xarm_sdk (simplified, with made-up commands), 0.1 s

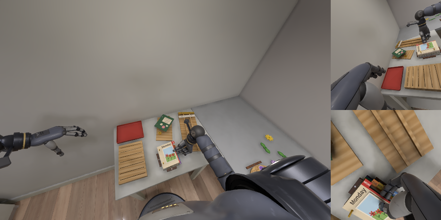R 379 -180 69, 0 83 -56, 1 -56 -83, 12, tips 15 34 125, 24 60 125, 6 61 126, -10 42 59, -22 41 54. L 484 315 281, 0 -24 -97, -51 84 -21, 96, tips 15 12 123, 21 -106 124, 4 -106 125, -13 -107 122, -28 -104 102. Base. Camera 126 -24 771, 64 -21 -74, -31 -95 0
right.set_servo_cartesian([379.3, -180.2, 68.7, -124.2, -0.3, 0.2])
right.set_gripper_position(104)
right.move_thumb(14.8, 33.7, 124.5)
right.move_index(23.6, 60.0, 125.2)
right.move_middle(5.6, 60.8, 125.8)
right.move_ring(-9.9, 41.9, 59.0)
right.move_little(-21.9, 40.6, 53.6)
left.set_servo_cartesian([484.4, 314.5, 281.1, -167.7, -7.1, -150.4])
left.set_gripper_position(850)
left.move_thumb(15.1, 12.0, 123.1)
left.move_index(21.1, -105.7, 124.2)
left.move_middle(4.0, -106.2, 125.3)
left.move_ring(-12.5, -106.9, 121.5)
left.move_little(-28.1, -104.4, 102.2)
base.move(0.0, 0.0, 0.0)

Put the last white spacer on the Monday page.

right.set_servo_cartesian([379.0, -189.0, 66.5, -126.1, 0.0, 0.2])
right.set_gripper_position(107)
right.move_thumb(14.9, 34.3, 124.6)
right.move_index(23.6, 59.2, 125.2)
right.move_middle(5.6, 60.4, 125.8)
right.move_ring(-9.9, 40.7, 62.7)
right.move_little(-21.4, 39.7, 57.3)
left.set_servo_cartesian([484.4, 314.4, 281.2, -167.7, -7.1, -150.4])
